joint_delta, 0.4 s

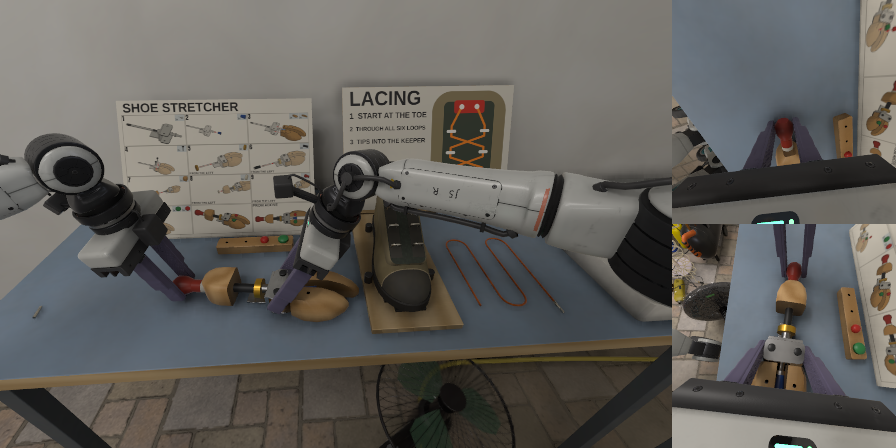R joints 93 7 -97 70 -70 58 -33, 514 129 29, 0 50 -86, 100 2 1, 68. L joints 81 63 -76 99 88 -83 -54, 510 311 26, 18 -15 -97, 98 2 18, 32. Torso joints 241. Base. Head 4 36. Camera 158 7 426, 81 6 -58, 8 -100 0

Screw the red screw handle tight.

R502497499495502506506516 L499505501509494508503511 B500500500
